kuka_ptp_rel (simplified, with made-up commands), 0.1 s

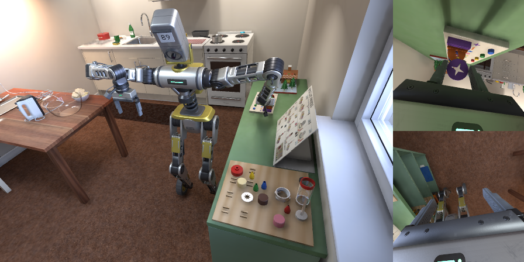R joints 117 44 -91 111 -66 99 -111, 373 -155 306, 0 0 -100, 0 -100 0, 110. L joints -36 115 -87 127 -121 26 -148, -213 472 91, -82 5 -57, -6 -100 0, 50. Torso joints 427. Base. Camera 1116 524 831, -74 -33 -59, -33 94 -10

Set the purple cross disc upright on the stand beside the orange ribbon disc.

L: PTP_REL {A1 -0.41, A2 -0.35, A3 0.79, A4 -0.66, A5 1.18, A6 0.07, A7 -0.90}
L: GRIP(48.4)
